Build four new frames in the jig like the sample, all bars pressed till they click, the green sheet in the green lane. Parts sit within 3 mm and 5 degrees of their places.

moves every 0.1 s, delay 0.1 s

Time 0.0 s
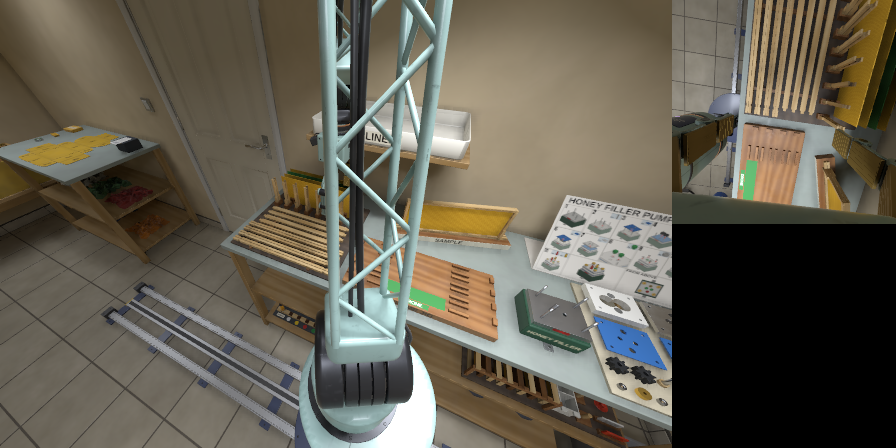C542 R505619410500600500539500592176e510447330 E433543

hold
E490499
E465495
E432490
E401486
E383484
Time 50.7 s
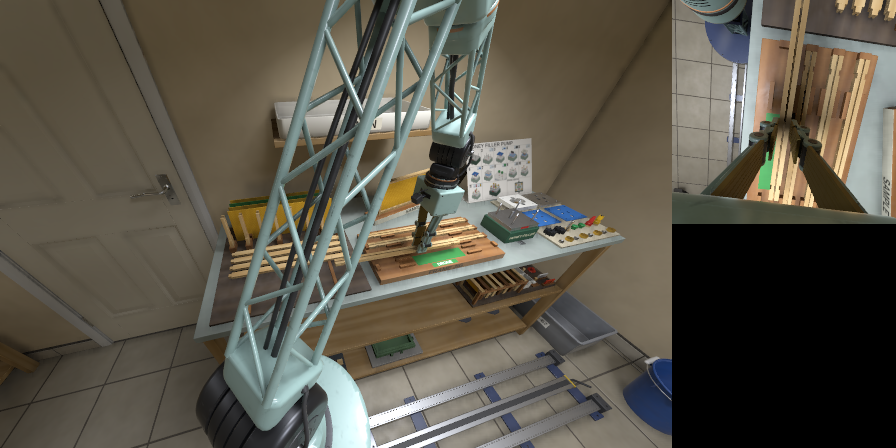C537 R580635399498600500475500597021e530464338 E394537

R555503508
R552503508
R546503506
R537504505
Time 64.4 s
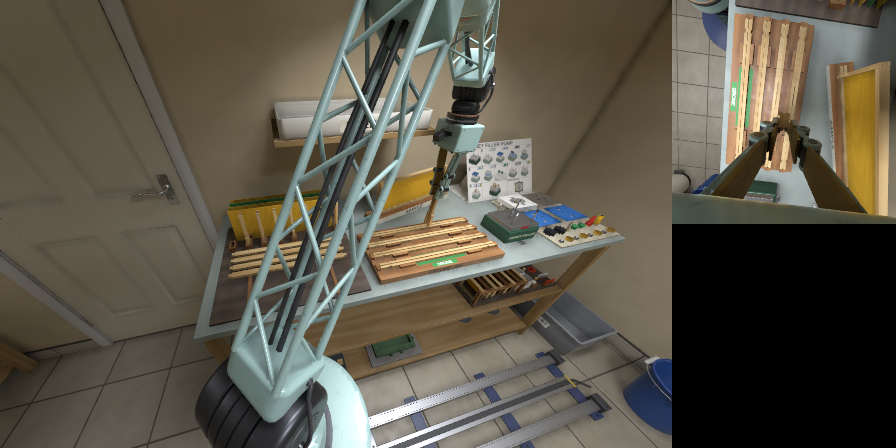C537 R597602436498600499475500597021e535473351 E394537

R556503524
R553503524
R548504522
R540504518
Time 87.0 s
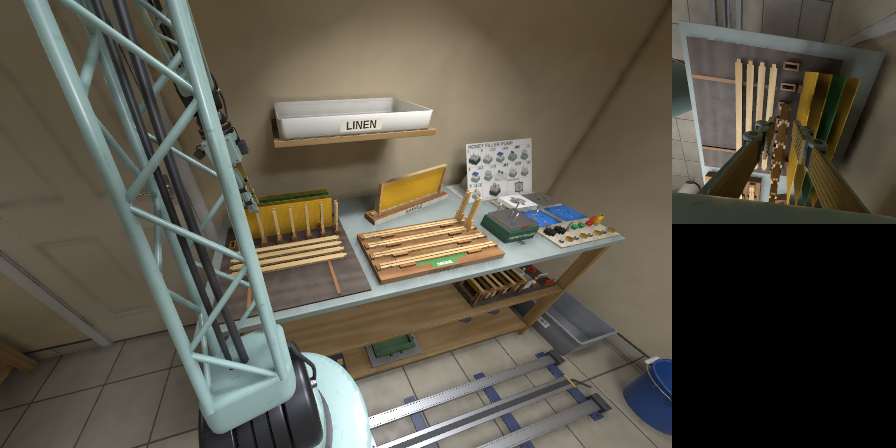C537 R428606421517598504474500597034e453453330 E394537

R501509501
R502517502
R503523502
R504521501
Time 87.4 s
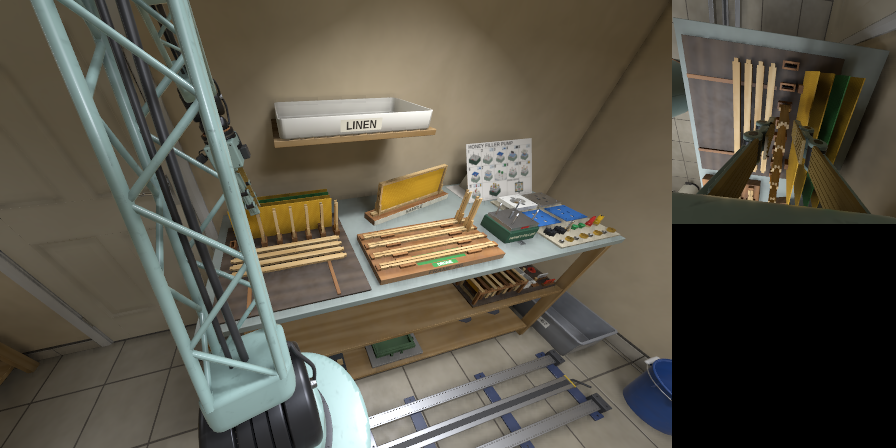C537 R428610421517598504474500597034e452454332 E394537

R503517501
R502512501
R501505500
hold
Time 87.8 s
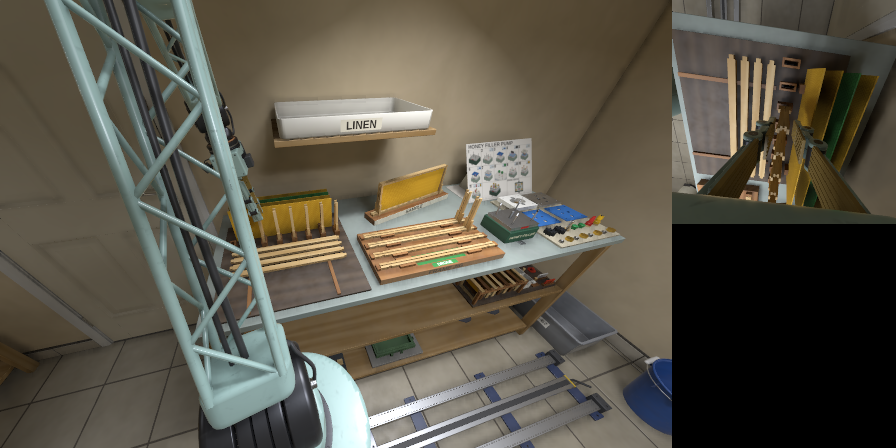C537 R429616422517598504474500597034e451456336 E394537

hold
R500499500500500500476
hold
R500500500
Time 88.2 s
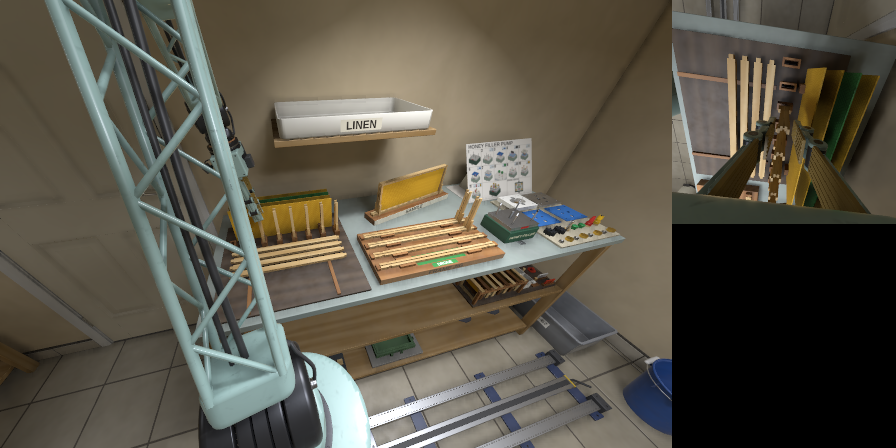C537 R430617422517598504474500597034e451456336 E394537

hold
hold
hold
R500499500
R500491500
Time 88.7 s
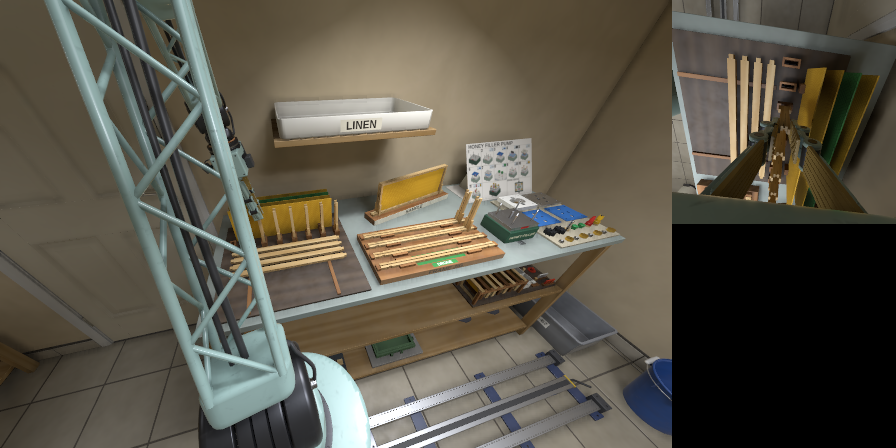C537 R430617422517598504474500597021e451456336 E394537

R500484500
R500486500
hold
hold
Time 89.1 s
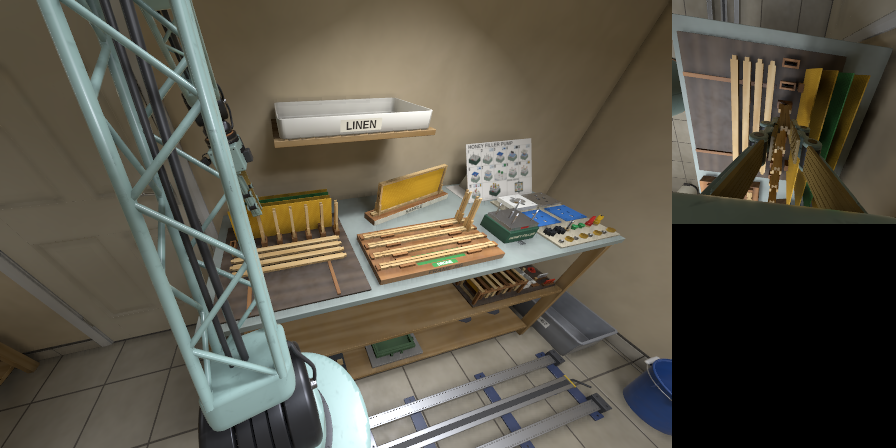C537 R430612422517599505474500597021e452455333 E394537

hold
R500491499
R502484497
R508482490
